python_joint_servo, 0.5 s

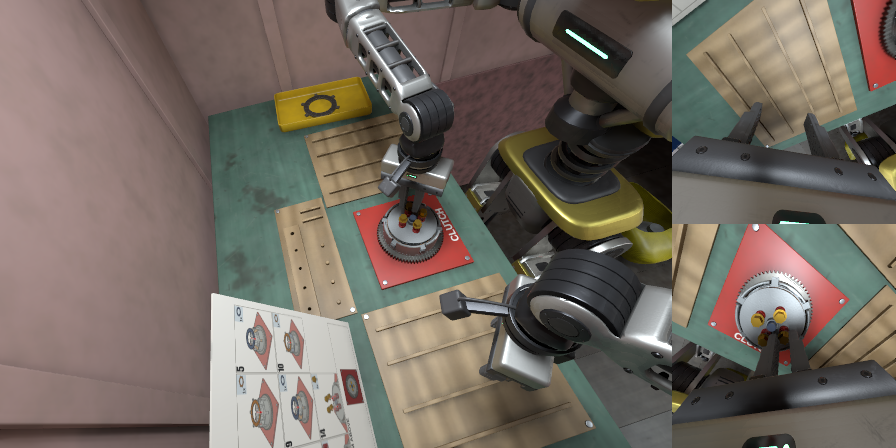R joints 92 18 -105 117 -95 77 -128, 311 -18 94, 0 0 -100, 74 -67 0, 15. L joints 105 75 -114 134 -94 80 -164, 309 273 127, 0 0 -100, -67 -74 0, 60. Torso joints 469. Base. Camera 505 312 599, -7 -54 -84, -96 26 -9
right.servo_j([1.600, 0.315, -1.828, 2.050, -1.661, 1.341, -2.240])
right.gripper.move(0.015)
left.servo_j([1.836, 1.307, -1.994, 2.337, -1.637, 1.402, -2.854])
left.gripper.move(0.060)
torso.move(0.469)
base.move(0.000, 0.000, 0.000)

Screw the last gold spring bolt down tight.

right.servo_j([1.592, 0.317, -1.820, 2.049, -1.665, 1.350, -2.045])
right.gripper.move(0.000)
